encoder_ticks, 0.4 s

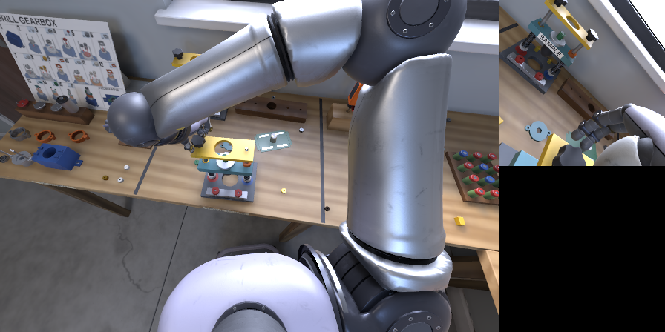R joints 131 4 72 111 95 87 -53, 391 89 233, 0 0 -100, 89 -46 0, 44, tips 13 11 105, 20 67 106, 5 67 105, -8 34 56. Torso joints 811. Base. Head -6 63. Camera 113 -6 614, 45 -5 -89, -10 -99 0
3542,2096,2871,3313,3134,3037,1450,44,13,11,105,20,67,106,5,67,105,-8,34,56,811,0,0,2048,1983,2764

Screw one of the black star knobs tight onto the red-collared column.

3472,2354,2887,3466,2969,2686,793,44,13,11,105,20,67,106,5,67,106,-8,34,55,811,0,0,2048,1984,2762
